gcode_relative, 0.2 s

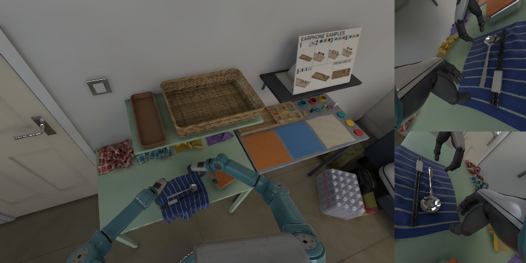R 566 -88 32, 2 3 -100, 57 82 4, 38, tips 15 20 124, 21 73 126, 4 74 126. L 527 117 36, 3 -3 -100, -80 60 -4, 37, tips 15 -21 124, 21 -73 125, 4 -72 125. Base. Camera 156 110 1095, 53 -23 -81, -32 -95 6

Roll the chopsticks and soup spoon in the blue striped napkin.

T1 G91 G1 X0.0 Y0.1 Z-0.7 A0.0 B0.0 C0.0 S38.4
T2 G91 G1 X6.6 Y3.4 Z-1.0 A0.0 B-0.5 C-3.4 S38.3
